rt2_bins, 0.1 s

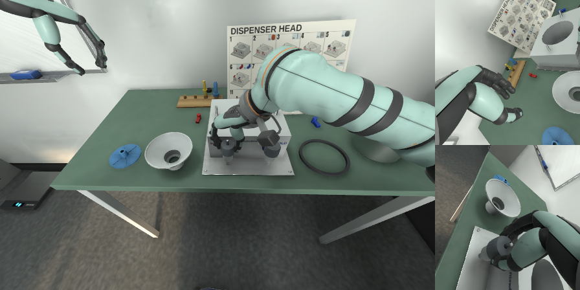R 508 45 106, 0 -1 -100, 32 95 -1, 30, tips 12 16 104, 20 58 106, 6 59 105. L 529 311 286, 0 0 -100, -91 42 0, 26, tips 12 -20 104, 21 -58 106, 5 -59 106. Base. Camera 257 16 394, 65 14 -75, 15 -99 -5

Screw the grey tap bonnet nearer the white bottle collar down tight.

0 128 128 128 128 128 86 210 128 128 128 128 128 128 128 128 128 128 128 128 128 128 128 172 128 128 128 128 128 128 128 128 128 128 128 128
